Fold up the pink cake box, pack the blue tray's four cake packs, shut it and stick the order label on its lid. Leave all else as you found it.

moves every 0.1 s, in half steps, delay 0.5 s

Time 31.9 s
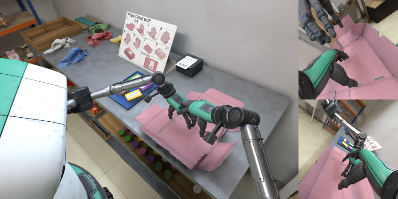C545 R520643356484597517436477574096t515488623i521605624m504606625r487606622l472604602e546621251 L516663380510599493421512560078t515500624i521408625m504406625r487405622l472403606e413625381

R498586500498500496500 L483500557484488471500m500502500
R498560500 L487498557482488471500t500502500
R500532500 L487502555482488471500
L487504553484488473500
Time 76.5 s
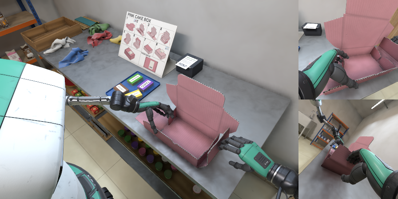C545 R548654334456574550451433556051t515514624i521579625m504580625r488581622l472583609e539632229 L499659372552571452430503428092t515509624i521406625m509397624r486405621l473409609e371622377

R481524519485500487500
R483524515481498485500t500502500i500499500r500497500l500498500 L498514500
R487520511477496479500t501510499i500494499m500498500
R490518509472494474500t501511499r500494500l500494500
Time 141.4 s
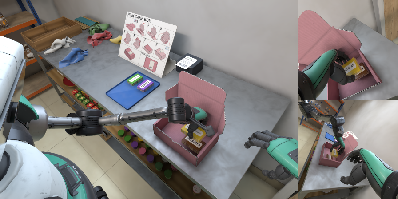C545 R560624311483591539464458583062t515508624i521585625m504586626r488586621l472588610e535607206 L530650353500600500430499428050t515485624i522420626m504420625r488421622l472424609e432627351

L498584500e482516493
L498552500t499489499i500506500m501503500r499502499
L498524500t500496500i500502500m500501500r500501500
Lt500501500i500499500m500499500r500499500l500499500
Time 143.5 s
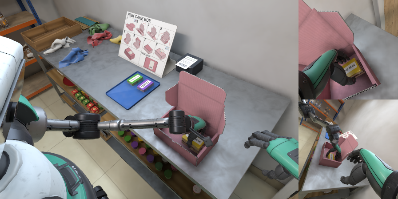C545 R560624311483591539464458583062t515508624i521585625m504586626r488586621l472588610e535607206 L530656353500600500430500428068t515494625i521412626m504412625r488411622l472409609e430629350

L399498554
L405498564
L410500571
L422500581
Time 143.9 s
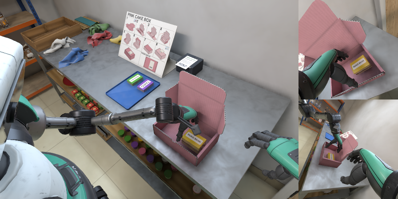C545 R560624311483591539464458583062t515508624i521585625m504586626r488586621l472588610e535607206 L513649358501600500430500428093t515507624i521399626m504399625r487399622l473403606e419631356

L435500588
L451500595
L464502602500498500500
L474504608
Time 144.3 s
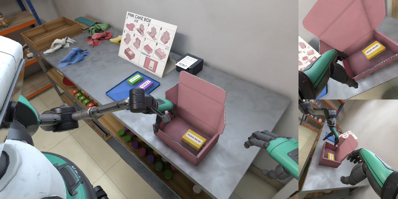C545 R560624311483591539464457583062t515508624i521585625m504586626r488586621l472588610e535607206 L497649370500600500430500428093t515507624i521399626m504399625r487398622l473403606e399630362

L478504611500498500500e485472523
L480502613
L480500613
L480502613502498500500
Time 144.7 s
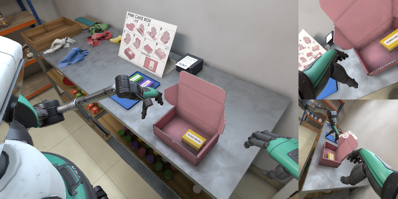C545 R560624311483591539464458583062t515508624i521585625m504586626r488586621l472588610e535607206 L485650392500600500431500428093t515507624i521399626m504399625r487398622l473402606e387625366

L480504611
L480502611500498498500
L480502611500498498500
L482502605
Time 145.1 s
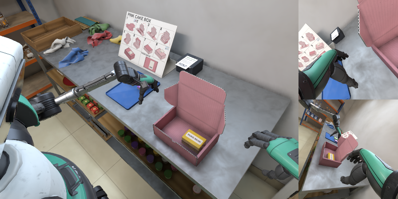C545 R560624311483591539464458583062t515508624i521585625m504586626r488586621l472588610e535607206 L482651412500600499431499428093t515507624i521399626m504399625r487398622l473402606e385620370

L485502593502498500500
L490502563
L494502534
L499500512
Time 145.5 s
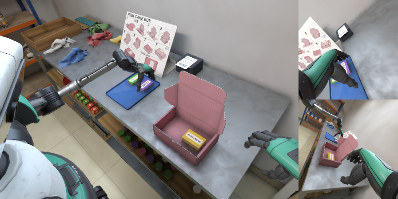C545 R560624311483591539464458583062t515508624i521585625m504586626r488586621l472588610e535607206 L478651435500600499432499427093t515507624i521399626m504399625r487398622l473402606e390616374

hold
hold
hold
L502536500
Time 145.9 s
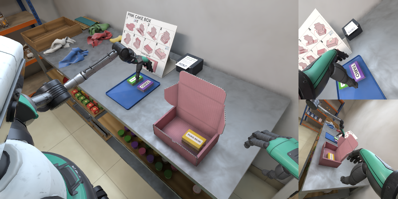C545 R560624311483591539464458583062t515508624i521585625m504586626r488586621l472588610e535607206 L476652449500600499432499426093t515507624i521399626m504399625r487398622l473402606e396613377

L506568500
L506578498
L504558500
L500546500
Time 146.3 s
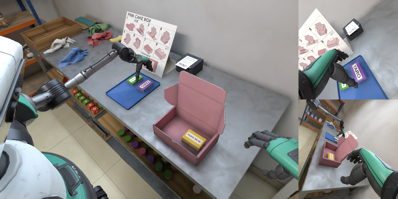C545 R560624311483591539464458583062t515508624i521585625m504586626r488586621l472588610e535607206 L476652450500600500432500426093t515507624i521399626m504399625r487398622l473402605e396613377

L498540500
L498526498
hold
hold
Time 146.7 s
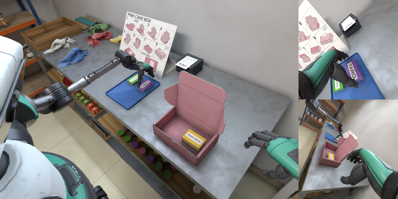C545 R560624311483591539464458583062t515508624i521585625m504586626r488586621l472588610e535607206 L477666450500600499432499426093t515507624i521399626m504399625r487398622l473402605e399616375

Lt500498500m500503500r500502500l500503502
Lt500492500i500505500m500505500r500508500l500505502
L500500500t500493500i500509500m500505500r500509500
Lt500496500i500508499m500505500r500504500l500501501
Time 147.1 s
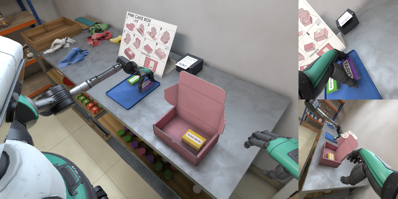C545 R560624311483591539464458583062t515508624i521585625m504586626r488586621l472588610e535607206 L477671449500600500432500426093t515507624i521399626m504399625r487398622l473402605e399618373

Lt500503500i500496499m500505500r500499500l500501501
Lt500494501i500498500m500501500r500500499
Lt500486501i500502501r500501500
Lt501481501i500508501m500502500r500502500
Lt500485501i500507501m500505500r500504501
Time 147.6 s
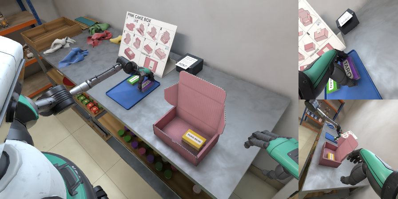C545 R560624311483591539464458583062t515508624i521585625m504586626r488586621l472588610e535607206 L477671449500600500432500426083t515503624i521406625m504405625r487405622l473405607e399618373

Li500508501m500507500
hold
Li500507501r500503500
Lm501505500
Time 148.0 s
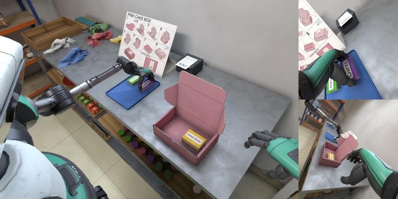C545 R560624311483591539464458583062t515508624i521585625m504586626r488586621l472588610e535607206 L477671449500600500432500426080t516500625i521404626m504404625r487405622l473407608e399618373

L500494500
L500464500
L500430500
L502416492
L503426478
L507446452t498486500i500506501m500505500r501503500
L512464425e462506494
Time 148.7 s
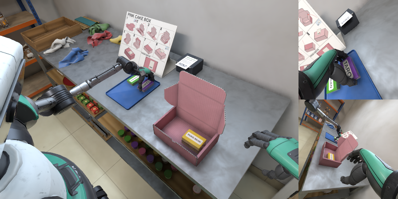C545 R560624311483591539464458583062t515508624i521585625m504586626r488586621l472588610e535607206 L477669449500600500432499426080t516500625i521405626m504405625r487405621l473407608e399617374

L516482403500502500500
L518490391
L518496387
L518496387498502502500
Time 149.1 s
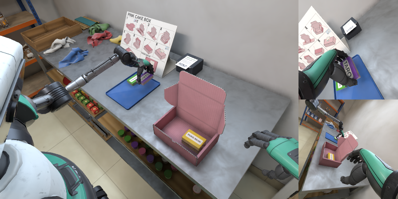C545 R560624311483591539464458583062t515508624i521585625m504586626r488586621l472588610e535607206 L478654445500600500433500426080t516500625i521404626m504405625r487405621l473407608e395615375

L520496387
L519496385498502500500
L519496385498502500500
L518496387
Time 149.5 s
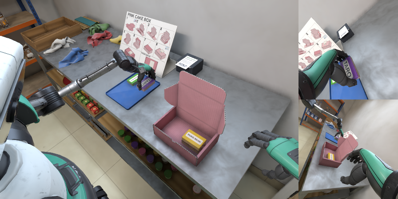C545 R560624311483591539464458583062t515508624i521585625m504586626r488586621l472588610e535607206 L481651421500600501432501427080t515500624i521405626m504405625r488405621l473407608e387619372

L520494393t500486501
L526496396
L538498402500502500500
L553500407
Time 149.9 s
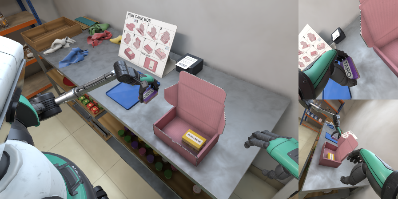C545 R560624311483591539464458583062t515508624i521585625m504586626r488586621l472588610e535607206 L484650401500600501431501427080t515500624i521405626m504405625r488405621l473407608e385623368

L572502424
L585504445498502502500e591508487
L591506477
L584506503
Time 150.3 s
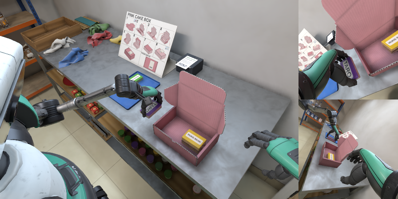C545 R560624311483591539464458583062t515508624i521585625m504586626r488586621l472588610e535607206 L490649377501600501431501428080t515500625i521405626m504405625r488405621l473407608e390628364

L559506513
L533502508
L512500503
hold
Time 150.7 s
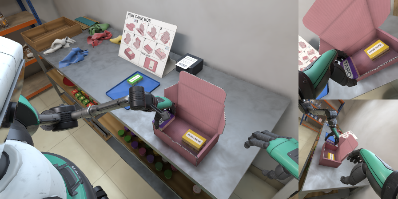C545 R560624311483591539464458583062t515508624i521585625m504586626r488586621l472588610e535607206 L505650368499600500430499428080t515500625i521405626m504405625r488405621l473407608e407630361

hold
hold
L500536502t501486501r499504501
L500570502
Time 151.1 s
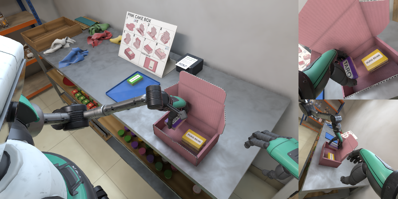C545 R560624311483591539464458583062t515508624i521585625m504586626r488586621l472588610e535607206 L514651369499600500430499428080t515500625i521405626m504405625r488405621l473407608e415629360

L498588500
L500578500r500502500
L500560498
L500538498t499489501i500504501m500504500
L500518500t500496500i500502500m500501500r500501500
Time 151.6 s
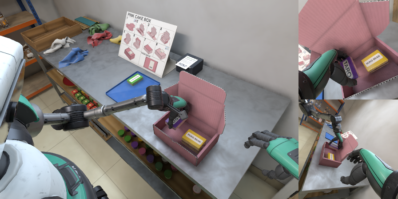C545 R560624311483591539464458583062t515508624i521585625m504586626r488586621l472588610e535607206 L514655370499600500430499428080t516500625i521405626m504405625r487405622l473407608e414631359

Lt500501500i500499500m500499500r500500501
L498506500500500500500t500501500m500498500r500498500l500499499
Lt500501500i500498500m500498500r500498500l500498499
Lt500502500i500498500m500497500r500497500l500497499
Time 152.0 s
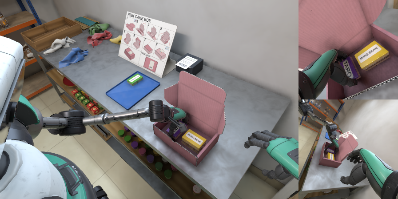C545 R560624311483591539464458583062t515508624i521585625m504586626r488586621l472588610e535607206 L514670369499600500430499428080t516500625i521404626m504405625r487405622l473407608e411633356

Lt500504500i500497500m500496500r500496500l500496498
Li500499500r500496500
Lt500503500i500499500l500495498
Lt499501500
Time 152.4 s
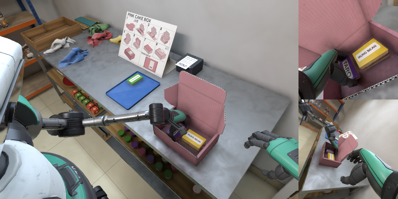C545 R560624311483591539464458583062t515508624i521585625m504586626r488586621l472588610e535607206 L514671369500600500430500429084t516502624i521403626m504403625r487404622l473407608e411634356

Lt499501500i500499500l499494497
hold
hold
L500454500e505488516
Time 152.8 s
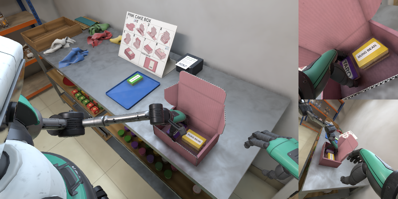C545 R560624311483591539464458583062t515508624i521585625m504586626r488586621l472588610e535607206 L514671369500600500430500429092t516507624i521400626m504399625r487399622l473405607e411634356

L498410498
L488390495
L469406488
L437438492
